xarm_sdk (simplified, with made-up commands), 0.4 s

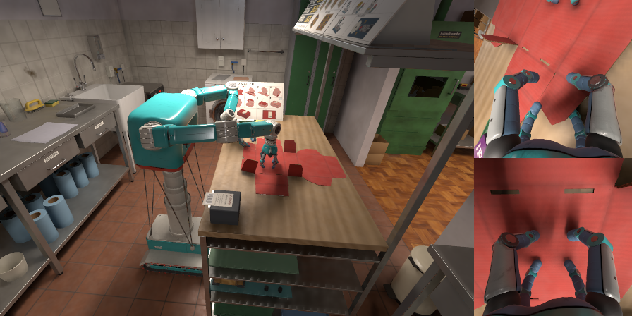R 566 -46 15, 1 1 -100, -70 71 0, 59, tips 0 -36 123, 37 0 122, 0 36 122, -36 0 123. L 457 142 36, 69 -22 -69, -30 -95 1, 60, tips 0 36 123, 36 0 123, 0 -37 123, -37 0 123. Base. Camera 479 -1111 688, -7 85 -52, 100 10 3
right.set_servo_cartesian([565.6, -46.5, 14.7, -179.9, 0.7, -135.2])
right.set_gripper_position(400)
right.move_thumb(0.0, -36.2, 123.1)
right.move_index(36.8, 0.0, 122.2)
right.move_middle(0.0, 36.5, 122.4)
right.move_ring(-36.5, 0.0, 122.9)
left.set_servo_cartesian([456.5, 141.9, 36.3, 179.4, -46.3, -16.9])
left.set_gripper_position(403)
left.move_thumb(0.0, 36.1, 122.6)
left.move_index(36.5, 0.0, 123.0)
left.move_middle(0.0, -37.1, 122.7)
left.move_ring(-36.6, 0.0, 123.3)
base.move(0.0, 0.0, 0.0)

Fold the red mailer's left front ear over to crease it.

right.set_servo_cartesian([566.1, -46.4, 0.4, -180.2, 0.8, -135.2])
right.set_gripper_position(414)
right.move_thumb(0.0, -36.4, 122.9)
right.move_index(36.8, 0.0, 125.1)
right.move_middle(0.0, 37.5, 124.4)
right.move_ring(-37.9, 0.0, 123.2)
left.set_servo_cartesian([475.9, 165.3, 35.3, 176.7, -46.3, -14.1])
left.set_gripper_position(404)
left.move_thumb(0.0, 36.9, 122.9)
left.move_index(36.6, 0.0, 122.9)
left.move_middle(0.0, -37.1, 122.6)
left.move_ring(-38.5, 0.0, 123.7)
base.move(0.1, 0.0, 0.0)
